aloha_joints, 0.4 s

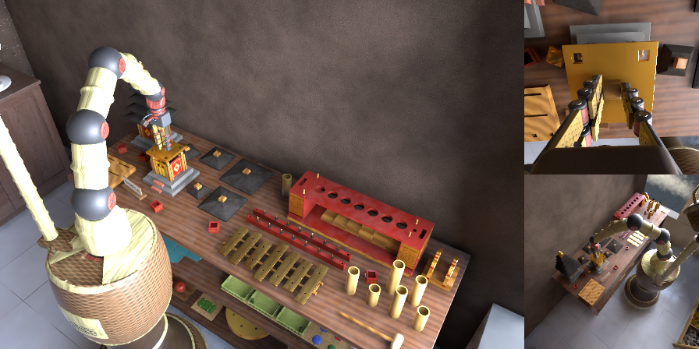R joints -14 24 30 84 0 42 26, 619 148 200, -1 0 -100, -21 -98 0, 25. Torso joints 244. Base. Camera -657 -854 1422, 68 29 -67, 37 -93 -2
[-0.244, 0.412, 0.522, 1.472, 0.001, 0.737, 0.459, 0.19, 0.244, 0.000, 0.000, 0.000]

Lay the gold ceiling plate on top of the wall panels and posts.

[-0.245, 0.417, 0.530, 1.474, 0.003, 0.715, 0.458, 0.13, 0.244, 0.000, 0.000, 0.000]
